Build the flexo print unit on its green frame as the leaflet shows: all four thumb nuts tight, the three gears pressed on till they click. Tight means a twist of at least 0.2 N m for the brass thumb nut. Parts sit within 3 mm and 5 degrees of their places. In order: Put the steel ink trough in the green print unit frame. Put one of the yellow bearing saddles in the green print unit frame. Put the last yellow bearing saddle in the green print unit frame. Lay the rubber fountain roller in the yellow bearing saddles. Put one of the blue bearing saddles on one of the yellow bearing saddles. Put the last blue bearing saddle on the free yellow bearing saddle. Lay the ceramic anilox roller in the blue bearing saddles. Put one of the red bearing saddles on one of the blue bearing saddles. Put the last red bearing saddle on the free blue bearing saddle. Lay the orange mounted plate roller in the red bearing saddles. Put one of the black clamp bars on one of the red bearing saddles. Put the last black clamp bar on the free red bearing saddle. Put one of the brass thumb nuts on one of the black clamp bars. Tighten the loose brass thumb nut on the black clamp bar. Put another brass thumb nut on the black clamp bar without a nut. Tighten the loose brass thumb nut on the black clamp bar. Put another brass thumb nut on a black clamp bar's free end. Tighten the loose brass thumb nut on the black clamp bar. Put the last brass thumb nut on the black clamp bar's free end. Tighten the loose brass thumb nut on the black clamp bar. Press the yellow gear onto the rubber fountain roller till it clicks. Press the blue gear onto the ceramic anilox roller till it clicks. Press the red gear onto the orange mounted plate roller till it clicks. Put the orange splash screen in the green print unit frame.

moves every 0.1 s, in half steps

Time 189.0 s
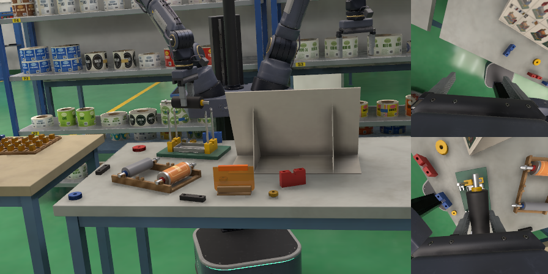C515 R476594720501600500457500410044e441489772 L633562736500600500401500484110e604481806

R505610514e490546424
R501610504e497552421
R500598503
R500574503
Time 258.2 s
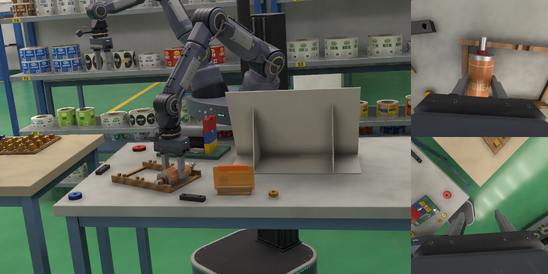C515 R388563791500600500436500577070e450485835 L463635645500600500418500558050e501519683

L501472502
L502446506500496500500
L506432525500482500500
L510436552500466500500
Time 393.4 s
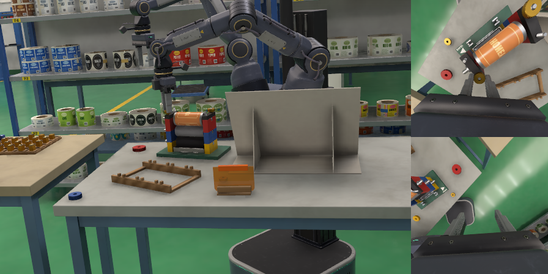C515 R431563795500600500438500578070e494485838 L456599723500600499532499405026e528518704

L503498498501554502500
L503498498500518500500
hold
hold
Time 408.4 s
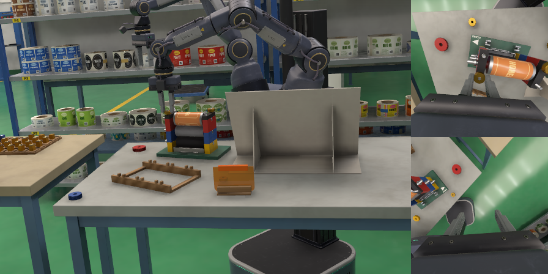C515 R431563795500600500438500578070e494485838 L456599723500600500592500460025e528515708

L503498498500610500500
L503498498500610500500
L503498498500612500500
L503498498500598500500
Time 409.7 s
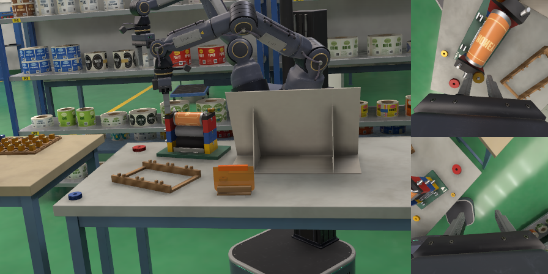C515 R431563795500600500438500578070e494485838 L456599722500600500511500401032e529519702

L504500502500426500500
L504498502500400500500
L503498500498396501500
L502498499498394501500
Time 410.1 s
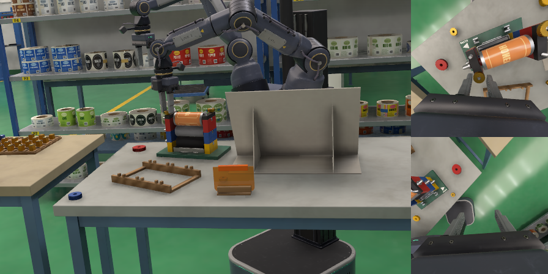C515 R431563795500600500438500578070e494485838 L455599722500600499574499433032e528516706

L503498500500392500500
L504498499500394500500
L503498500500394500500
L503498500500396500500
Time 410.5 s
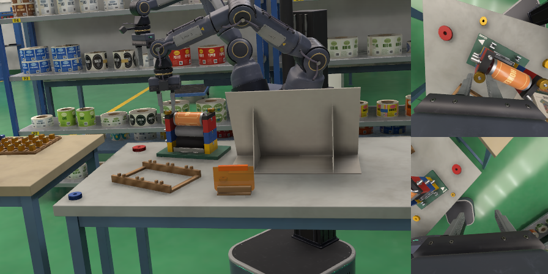C515 R431563795500600500438500578070e494485838 L455599723501600500600499506032e528513711

L503498500500394500500
L504498499500394500500
L503498500500394500500
L503498500500394500500
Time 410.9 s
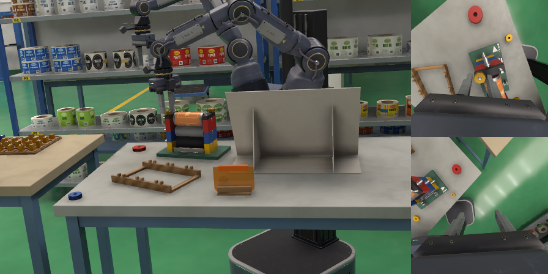C515 R431563795500600500438500578070e494485838 L455599723501600501566499575032e528511716

L503498500498394501500
L504498499500392500500
L503498500500392500500
L503498500500394500500
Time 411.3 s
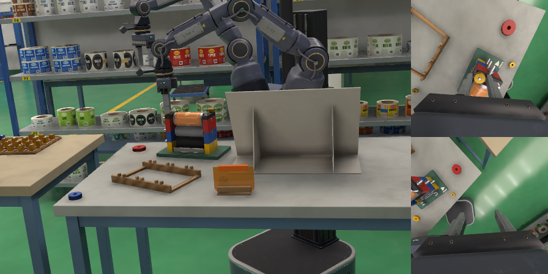C515 R431563795500600500438500578070e494485838 L455599723500600501492499600032e528509721

L503500500500394500500
L503500498500396500500
L503498500500394500500
L503498500500392500500
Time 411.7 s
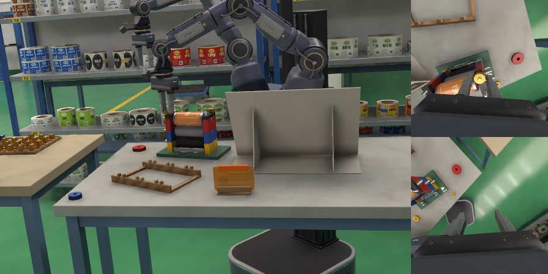C515 R431563795500600500438500578070e494485838 L456599723500600501423499564032e527507727

L503498500500394500500
L503498500500394500500
L503498500500394500500
L504500499498394501500
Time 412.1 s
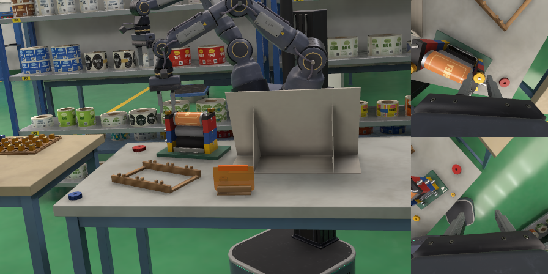C515 R431563795500600500438500578070e494485838 L455599723499600501401500490032e526507733

L503500498498394501500
L502498499500394500500
L503498500500396500500
L503498500500426500500
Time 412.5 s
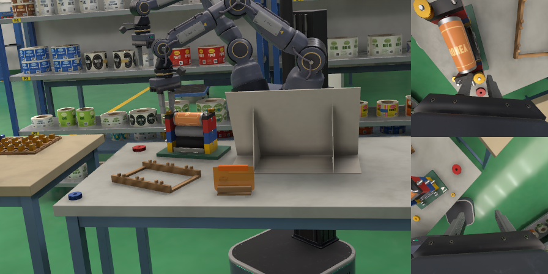C515 R431563795500600500438500578070e494485838 L455599723500600500435499424032e525508740

L504498499500468500500
hold
L503498500500500500468
hold
hold
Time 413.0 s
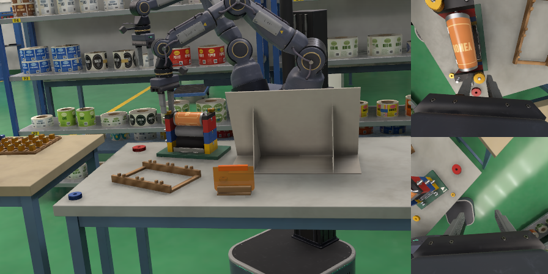C515 R431563795500600500438500578070e494485838 L456599723500600500441500420032e525508741

hold
hold
hold
L502500499500502500500
L502500499500530500500
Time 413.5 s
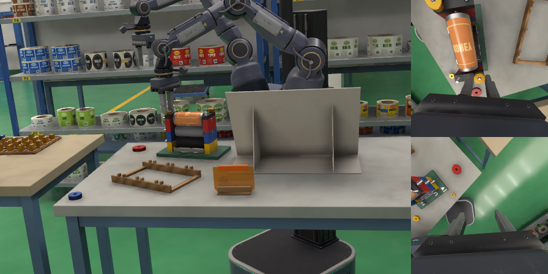C515 R431563795500600500438500578070e494485838 L456599723500600500440500420026e525508741

L502500499501572502500
L502500499501596502500
L502500499500606500500
L502500499500602500500
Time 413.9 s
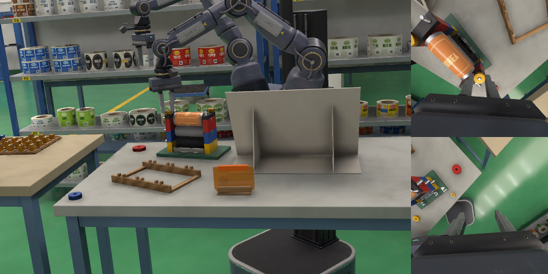C515 R431563795500600500438500578070e494485838 L456599723500600500404500471026e526507736

L502500499500604500500
L502500499500604500500
L502500499501604502500
L502500499502602499500
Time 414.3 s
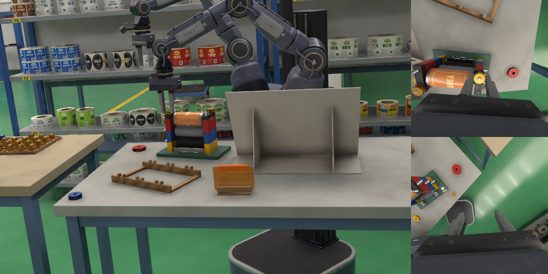C515 R431563795500600500438500578070e494485838 L456599723500600500412500547026e527507729

L503500498500602500500
L504500499501604502500
L503500498501602502500
L503500498500606500500
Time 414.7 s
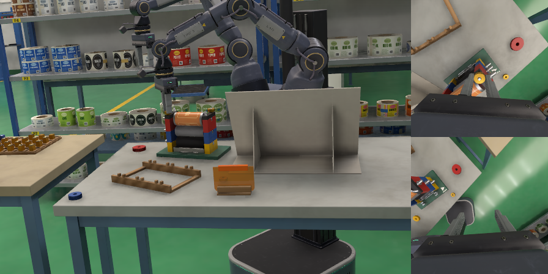C515 R431563795500600500438500578070e494485838 L456599723500600501469499595026e527508723

L503498498500604500500
L503498498500604500500
L503498498500602500500
L503498498500606500500
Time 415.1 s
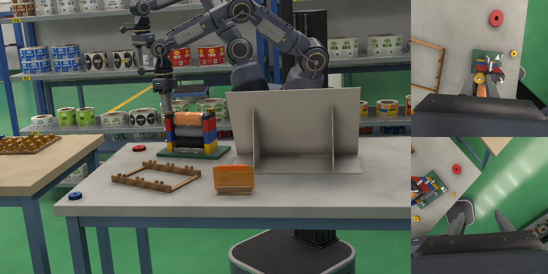C515 R431563795500600500438500578070e494485838 L456599723500600500544499590026e528510717

L503498498500606500500
L503498498500604500500
L503498498500604500500
L503498498500582500500
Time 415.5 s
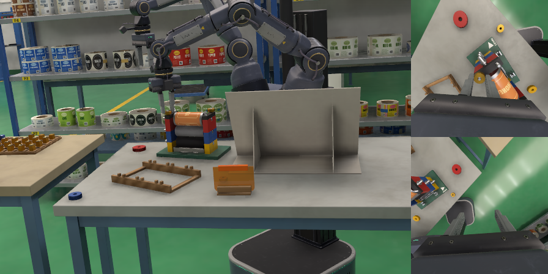C515 R431563795500600500438500578070e494485838 L456599723501600500595499532026e528512712

L503498498500552500500
L503498500500532500500
L503500500500518500500
L503500500500512500500
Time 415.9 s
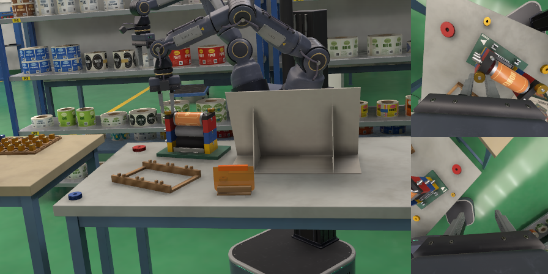C515 R431563795500600500438500578070e494485838 L456599722501600500600499504026e528513711

L503500500500510500500
L503500500500510500500
L503500500500510500500
L503500500500518500500
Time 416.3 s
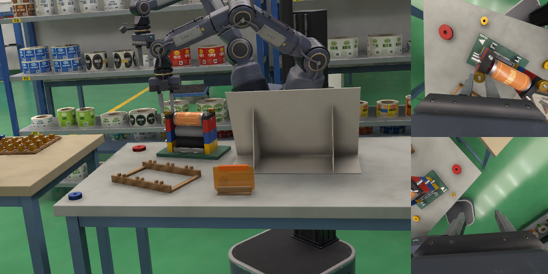C515 R431563795500600500438500578070e494485838 L456599722501600500600499497026e528513710

L503500500500526500500
L503500500500526500500
L503500500500520500500
L503498500501514502500
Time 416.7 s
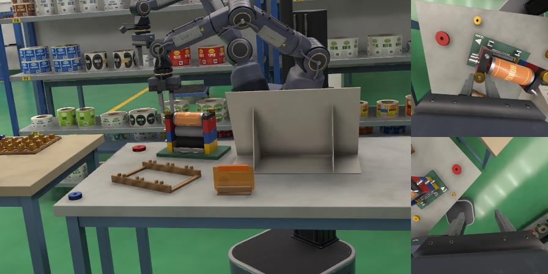C515 R431563795500600500438500578070e494485838 L455599723501600499598499481026e528514710

L503498500500498500500
hold
hold
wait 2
L503498500500500500514
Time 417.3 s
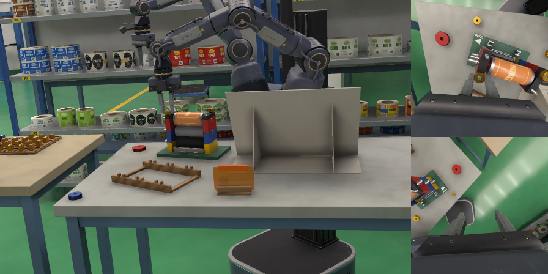C515 R431563795500600500438500578070e494485838 L456599723501600499598499482026e528514710

L503498500500500500510
hold
hold
hold
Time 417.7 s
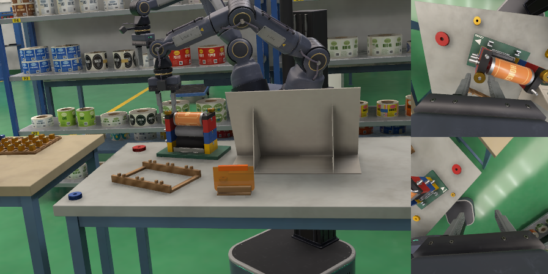C515 R431563795500600500438500578070e494485838 L455599723501600499598499482036e528514710

hold
hold
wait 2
L507476493501496502500
L513456483501490502500
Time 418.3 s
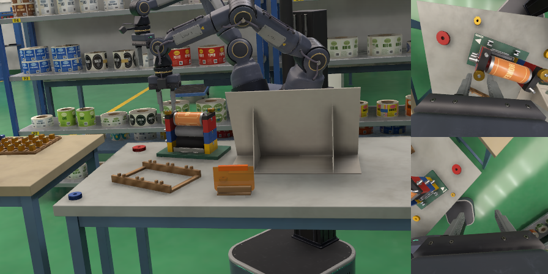C515 R431563795500600500438500578070e494485838 L456596722501600500599499484036e529513709

L529464457500476500500
L544484431500458500500
L556492410500446500500
L564492400500438500500
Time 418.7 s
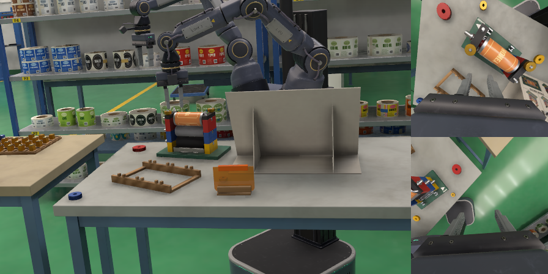C515 R431563795500600500438500578070e494485838 L465592706501600500599499516036e537507703

L564494397500436500500
L564496397500436500500
L562504401500436500500
L560512405498436501507
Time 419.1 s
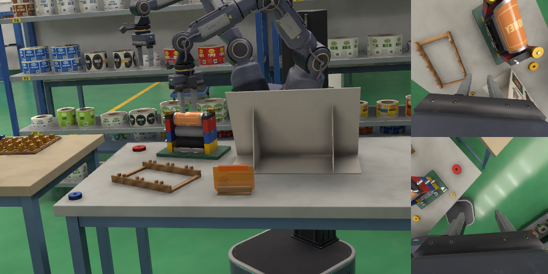C515 R431563795500600500438500578070e494485838 L479593684500600500579500561036e548502696

L557520408498436501500
L550528415500436500500
L547540417500434500500
L542548425500438500500
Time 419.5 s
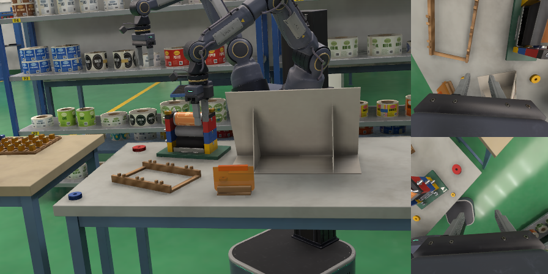C515 R431563795500600500438500578070e494485838 L489600666500600500542500591043e553503691

L540558429500438500500
L538568429499436498500
L534572434498436501500
L533574437498436501500
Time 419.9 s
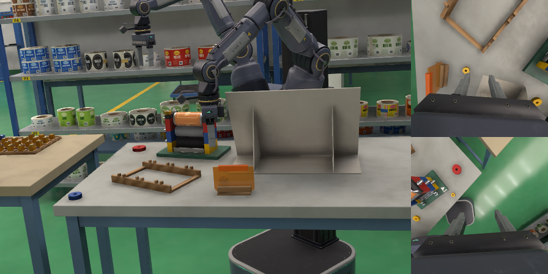C515 R431563795500600500438500578070e494485838 L496615651500600500495500600043e551510685

L531570441498440501500
L527560449500448500500
L519544462500462500500
L514530475498476501500
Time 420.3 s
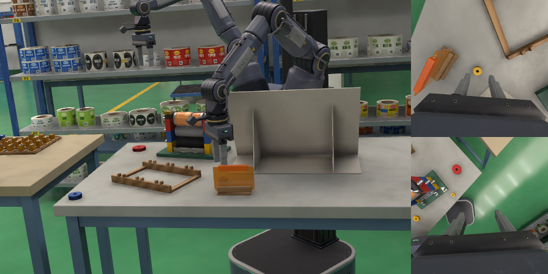C515 R431563795500600500438500578070e494485838 L501627641500600500461500592043e549519680

L509514489498488501500
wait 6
L501498502
hold
hold
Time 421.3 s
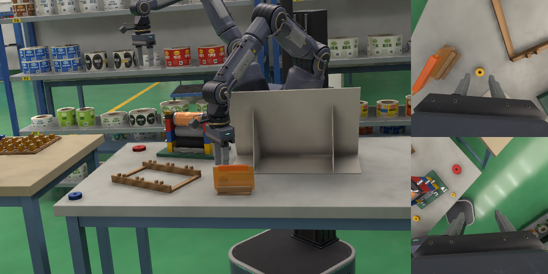C515 R431563795500600500438500578070e494485838 L501628640500600500458500591043e548520679

L502524503500498500496
L502546503
L502550503
L501538502500500500506
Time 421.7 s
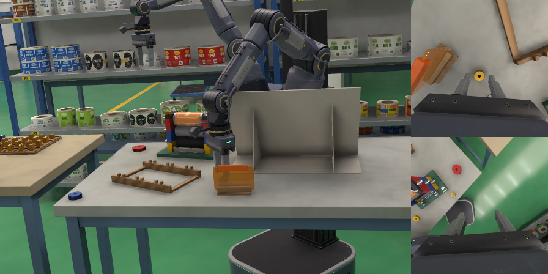C515 R431563795500600500438500578070e494485838 L501636640500600500457500590039e546525678

L502520503
L503506500
hold
L503500500500500500462
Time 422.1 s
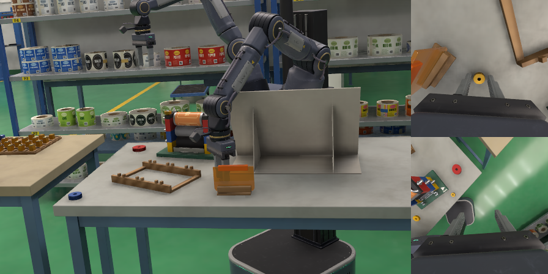C515 R431563795500600500438500578070e494485838 L502639640500600500457500590039e546526678

hold
hold
hold
hold
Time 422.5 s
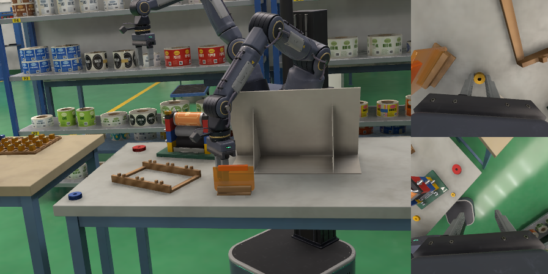C515 R431563795500600500438500578070e494485838 L502639640500600500457500590026e546527678

hold
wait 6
L501470502
L501440502
L501408502
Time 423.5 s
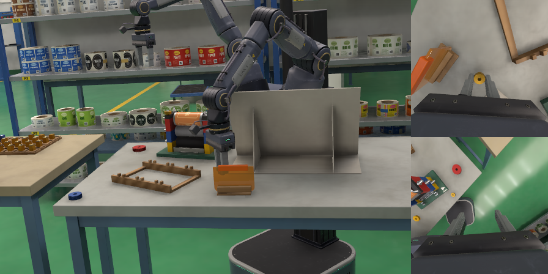C515 R431563795500600500438500578070e494485838 L502631640500600500457500590026e547522679

L503390500
L501378502
L500378507500498500500
L497378524500486500500
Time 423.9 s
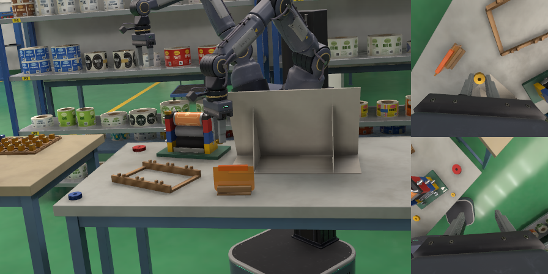C515 R431563795500600500438500578070e494485838 L501605641500600499456500590026e553509684

L495392545502474499500
L491422573502460499500
L487454595500448500500
L484482608500440500500
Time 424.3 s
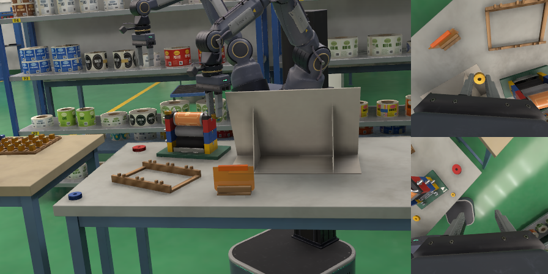C515 R431563795500600500438500578070e494485838 L499590658500600500429500571026e557497696

L484496605500440500500
L484504605500440500500
L486506604502440499500
L487504608502438499500
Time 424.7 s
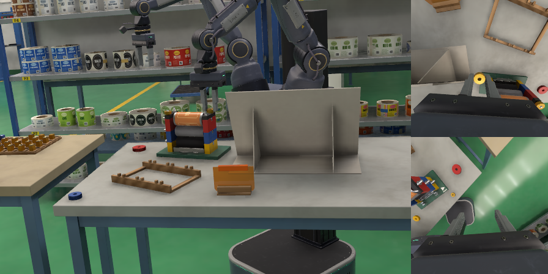C515 R431563795500600500438500578070e494485838 L495591681501600500405500532026e555491708

L486504604500440500500
L486504594500446500500
L489504581500454500500
L493502559500466500500
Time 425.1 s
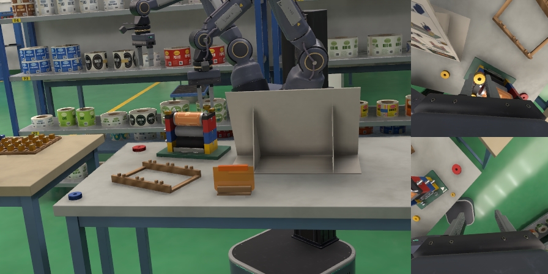C515 R431563795500600500438500578070e494485838 L492592700501600500400501495026e552488720

L496500540501476502500
L500500520
hold
L503498500500500500500
hold
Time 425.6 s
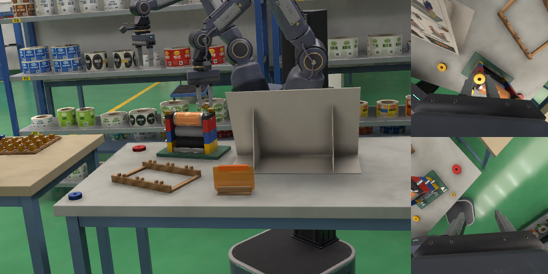C515 R431563795500600500438500578070e494485838 L491593704500600500401500488026e551487724

hold
hold
hold
hold
hold
L503498498
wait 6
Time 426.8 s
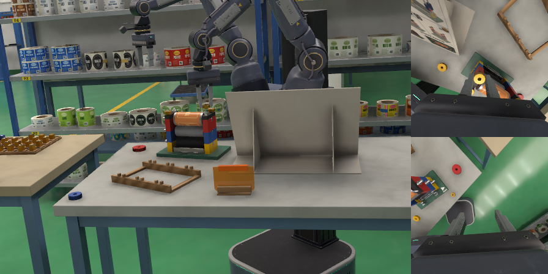C515 R431563795500600500438500578070e494485838 L491593704500600500401500488026e551487724

L501502512
L498504521500498500500
L500508520
L499510513
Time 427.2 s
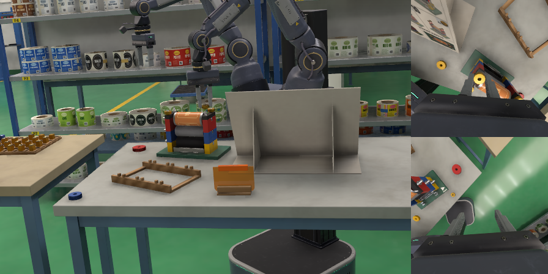C515 R431563795500600500438500578070e494485838 L491594707501600500401501487026e550487725

L502508506
hold
L503498500
hold
hold
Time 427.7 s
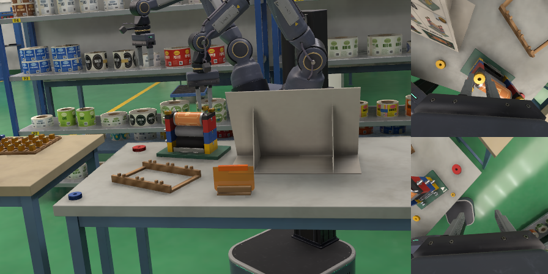C515 R431563795500600500438500578070e494485838 L491595708500600500401501487026e550488725

L503504500
L503508500
L502510499
L502510499501500502500
